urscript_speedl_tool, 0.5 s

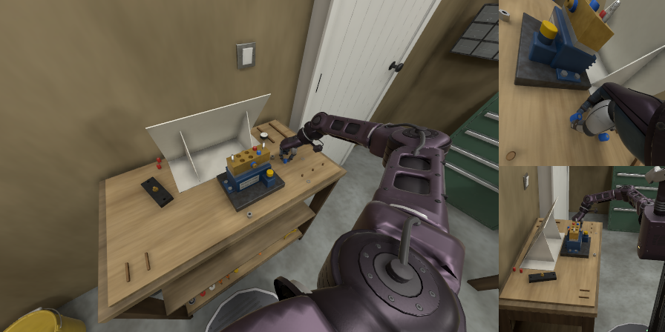R 151 490 494, 1 100 0, -98 1 21, 4, tips 13 27 105, 13 51 106, 6 37 56, -8 34 51, -18 33 45. Base. Head -32 47. Camera 542, 0 73 68, 100 0 0

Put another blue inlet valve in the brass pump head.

speedl(in_tool([0.053, 0.051, -0.189, 0.00, 0.00, 0.28]), a=5)
rq_move(255)
set_thumb([0.000, 0.000, 0.000])
set_index([0.000, 0.000, 0.000])
set_middle([0.000, 0.000, 0.000])
set_ring([0.000, 0.000, 0.000])
set_little([-0.001, 0.002, -0.002])
set_base([0.000, 0.000, 0.000])
set_head([0.00, 0.00])
